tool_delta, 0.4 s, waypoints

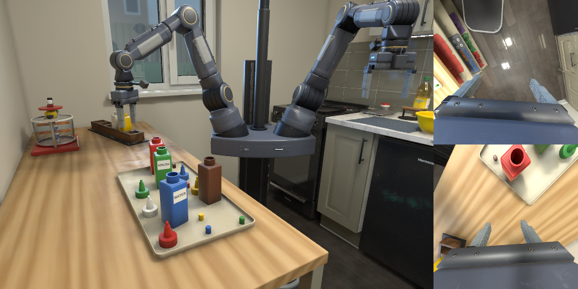R -338 214 988, 0 100 1, -26 0 -96, 66. L 513 90 814, 0 100 0, 100 0 0, 110. Base. Camera 395, 0 29 96, 100 0 0

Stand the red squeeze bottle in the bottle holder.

R617531498500500440500 L500500500500500500500 B500500500
